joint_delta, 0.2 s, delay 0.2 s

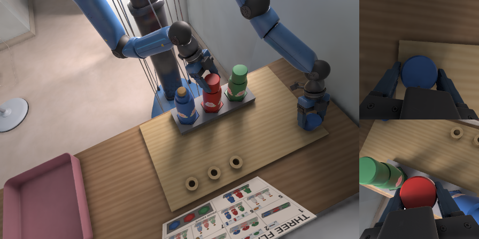R joints -42 1 119 -5 -89 9, 425 69 211, 44 27 -86, 52 -85 0, 62. L joints 20 37 35 18 -46 -37, 693 383 42, 49 -6 -87, -13 -99 0, 71. Torso joints 775. Base. Camera 824 -144 829, -45 5 -89, 40 90 -15

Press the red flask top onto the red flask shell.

R505503467505518498486 L500518463505515493500 T499 B500500500
